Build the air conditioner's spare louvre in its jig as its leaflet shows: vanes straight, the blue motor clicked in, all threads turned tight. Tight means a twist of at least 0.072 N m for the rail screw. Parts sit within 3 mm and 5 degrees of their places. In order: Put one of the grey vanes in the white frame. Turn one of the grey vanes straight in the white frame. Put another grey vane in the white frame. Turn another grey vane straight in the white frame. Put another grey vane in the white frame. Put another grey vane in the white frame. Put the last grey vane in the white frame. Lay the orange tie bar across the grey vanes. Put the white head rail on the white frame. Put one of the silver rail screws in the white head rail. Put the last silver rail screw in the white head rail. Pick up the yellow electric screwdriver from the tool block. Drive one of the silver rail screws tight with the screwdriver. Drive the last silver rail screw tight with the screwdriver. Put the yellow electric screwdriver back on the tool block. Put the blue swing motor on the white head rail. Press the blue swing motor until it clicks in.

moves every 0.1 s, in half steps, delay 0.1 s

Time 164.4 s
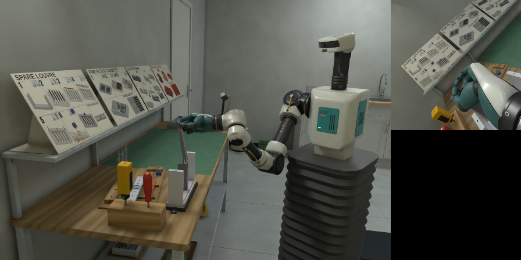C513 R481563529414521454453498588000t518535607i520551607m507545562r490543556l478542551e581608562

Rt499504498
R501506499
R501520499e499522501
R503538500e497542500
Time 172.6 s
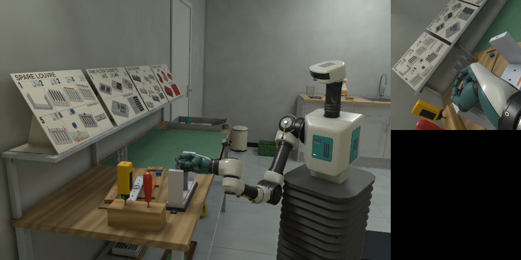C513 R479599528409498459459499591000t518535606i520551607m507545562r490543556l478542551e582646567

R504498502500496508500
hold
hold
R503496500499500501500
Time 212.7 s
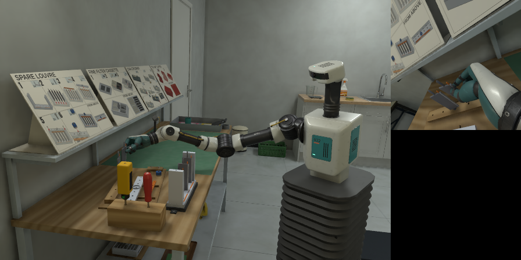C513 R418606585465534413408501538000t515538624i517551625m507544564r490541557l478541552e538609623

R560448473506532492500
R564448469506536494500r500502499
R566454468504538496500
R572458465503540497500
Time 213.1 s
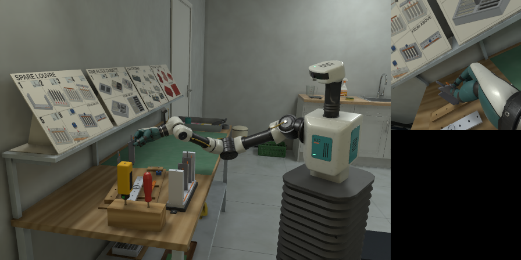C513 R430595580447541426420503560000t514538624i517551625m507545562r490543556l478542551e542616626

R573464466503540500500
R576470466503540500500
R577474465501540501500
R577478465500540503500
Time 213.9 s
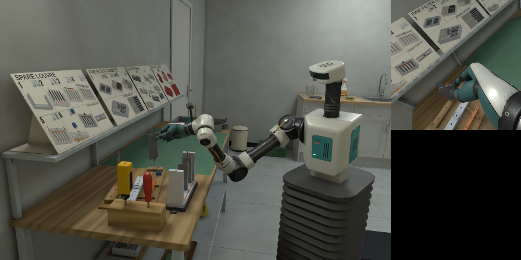C513 R459585569414539467464501593000t514538624i517551625m507545562r490543556l478542551e550630585

R576496464503540503500
R576502464501540504500
R573508464501540504500
R572520465501540504500
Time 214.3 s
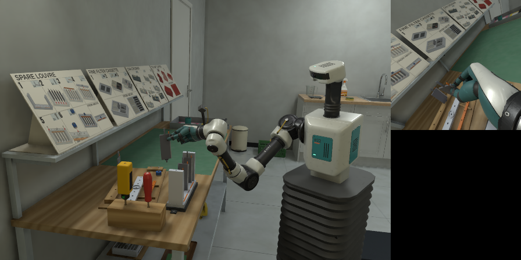C513 R473585563407537492492500600000t514538624i517551625m507545562r490543556l478542551e560631567

R569532468501538504500
R564544472500538506500
R556552477501536507500
R547556483503532506500t506527487i505474486
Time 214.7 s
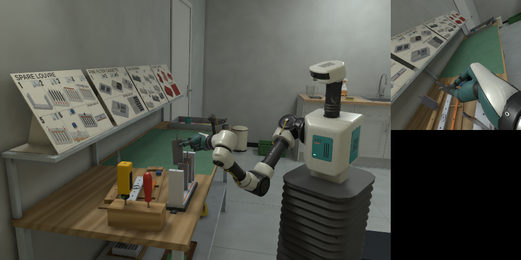C513 R487592559407533518519500598000t514538624i517551625m507545562r490543556l478542551e569634559

R537554487501524504500
R521548491500514503500
R510540496
R503526500
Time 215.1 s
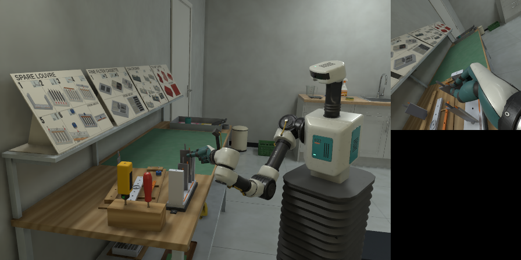C513 R493603557410530532533500594000t515538624i517551625m507545562r490543556l478542551e574637559

R503514500499500499500
hold
hold
hold
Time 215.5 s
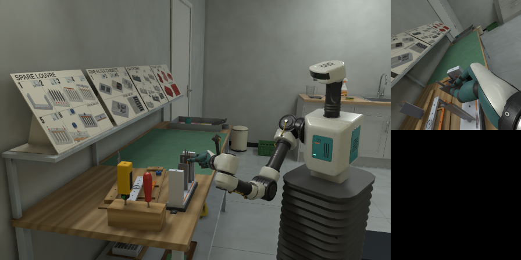C513 R493606557410530532534500594000t515538624i517551625m507545562r490543556l478542551e575638560

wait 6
R500496500
hold
hold
hold
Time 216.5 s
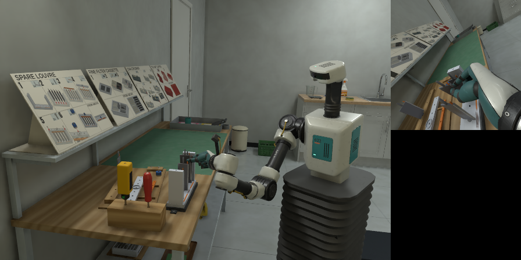C513 R492606557410531532533500594000t515538624i517551625m507545562r490543556l478542551e574638560

R504500502496504504500
R503504503493506507500
R501504501491504505500
R501502501493502504500
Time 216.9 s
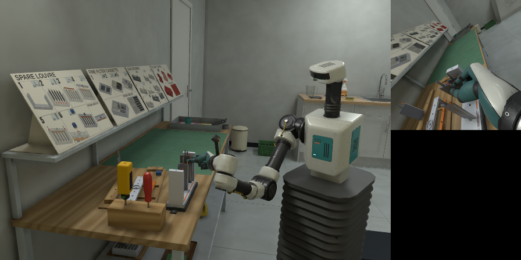C513 R492608557410529533536505593000t515538624i517551625m507545562r490543556l478542551e574638560

Rt507527488
hold
hold
hold
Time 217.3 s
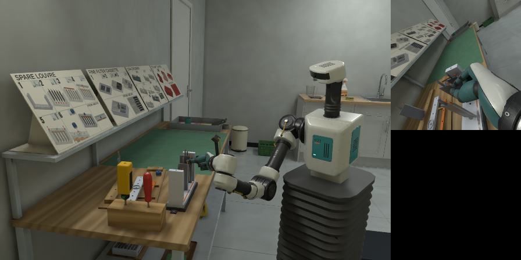C513 R492608557410529533536507593000t515538624i517551625m507545562r490543556l478542551e574638560

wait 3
R504500496
R506504494
R506504494
R504502496
hold
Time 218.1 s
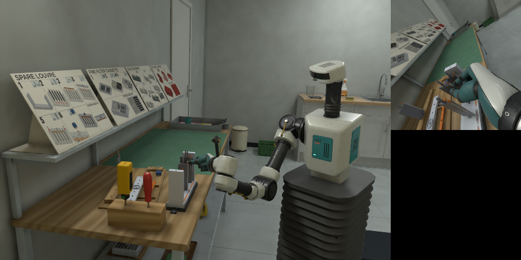C513 R492609557410529533536507593000t515538624i517551625m507545562r490543556l478542551e575638560

hold
R503498500
R503500500
R503504500
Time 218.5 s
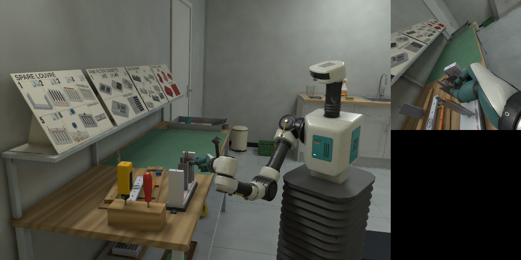C513 R492610556410529533536507593000t515538624i517551625m507545562r490543556l478542551e575638560

R503504500
R503502500
hold
hold
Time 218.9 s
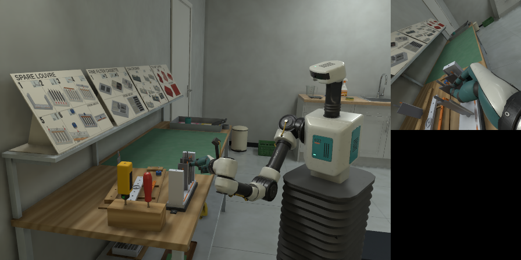C513 R492611556410529533536507593000t515537624i517551625m507545562r490543556l478542551e575638560

hold
R503500503
R504504504497498500500
R503508506496496501500
R503506506496494501500
R504504504
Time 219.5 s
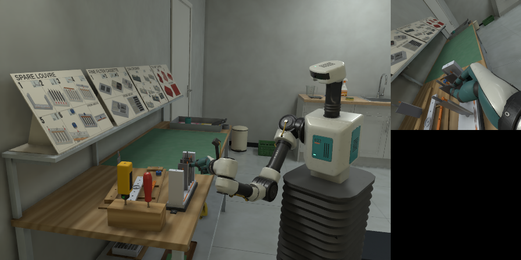C513 R492613557409529531534508594000t515537624i517551625m507545562r490543556l478542551e577640561

hold
hold
hold
Rt500493500i499505501
Rt499490500
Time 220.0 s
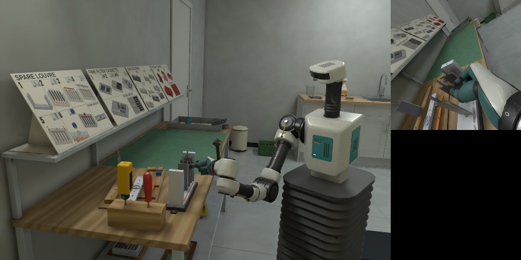C513 R493613557409529529533509594000t515537624i517551625m507545562r490543556l478542551e577640562

Rt500490499i499505501
Ri499505501
Rt500501500i501506501
Rt500504501i502506501
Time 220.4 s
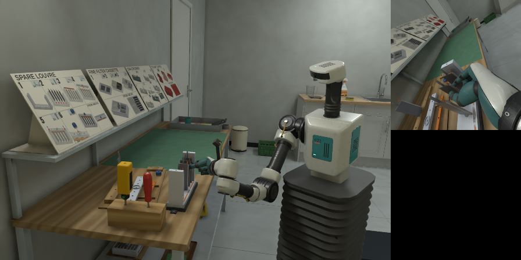C513 R493613557409529529533509594008t515528623i516557626m507545562r490543556l478542551e577640562

Rt500505501
Ri503501500
hold
Ri503499499
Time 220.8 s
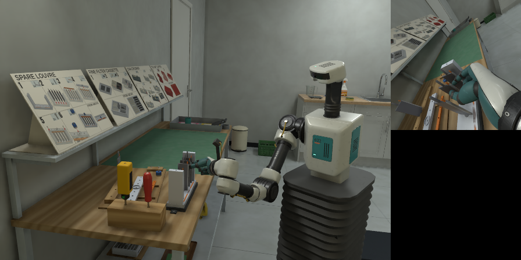C513 R493613557409529529533509594006t515532624i518561627m507545562r490543556l478542551e577640562

Ri502499499
Ri501498499
Ri500498499
R514486498
R537468495
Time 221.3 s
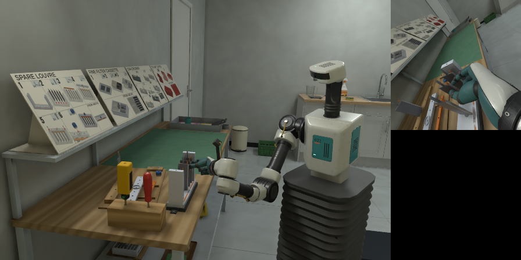C513 R493613557409529529533509594004t515532624i521558626m507545562r490543556l478542551e577640562

R537442498500494500500
R506416506500480500500
R471402516500468500500
R451406521500462500500
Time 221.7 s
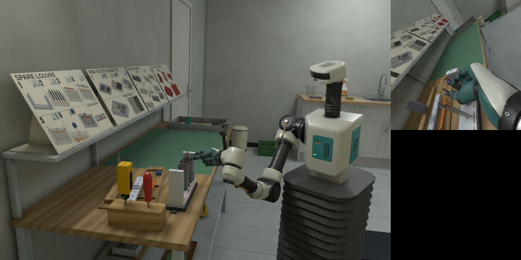C513 R495598558406530518522509597004t515533624i521558625m507545562r490543556l478542551e576638559

R444426526501460499500
R438442528503460500500
R436460531503460500500
R433474531501460501500
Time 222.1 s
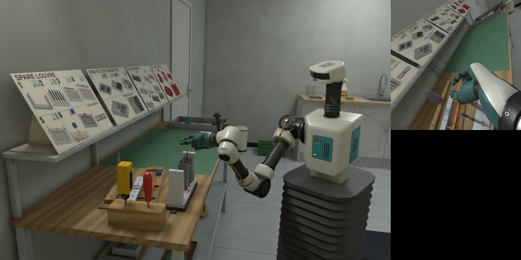C513 R483587562405531495498508600004t515533624i521558625m507545562r490543556l478542551e568636564

R429488529501458501500
R427500528503458500500
R426508526503460500500
R427512525501460499500
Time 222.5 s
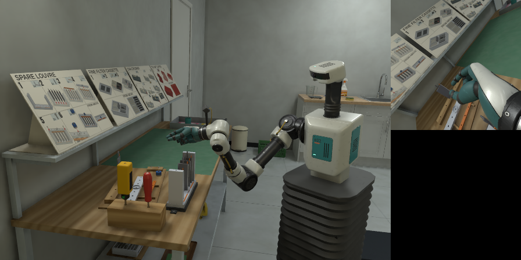C513 R466586567411531466466506594004t515533624i521558625m507545562r490543556l478542551e555635587

R427514525503460497500
R427516525503460497500
R426518524503460494500
R427520522503460494500
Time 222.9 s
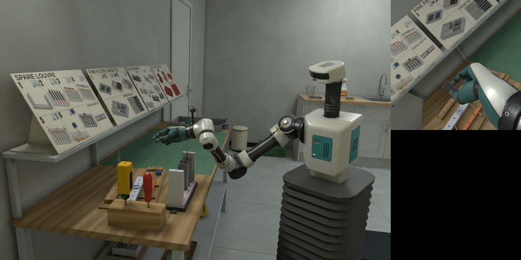C513 R451590571425533443441505581004t515533624i521558625m507545562r490543556l478542551e548629614

R427524522502460496500
R423530524503460497500
R422534525501460499500
R422540525500462503500
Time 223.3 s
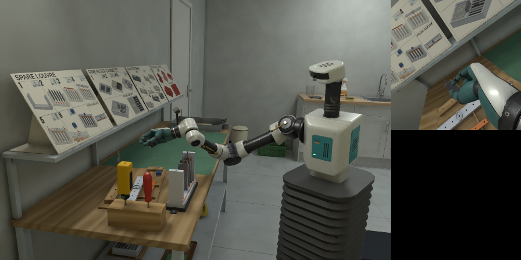C513 R436596574445536425421505561004t515533624i521558625m507545562r490543556l478542551e545619628

R427544525498464504500
R436544522497470506500
R449538519496476507500
R460536516497482508500
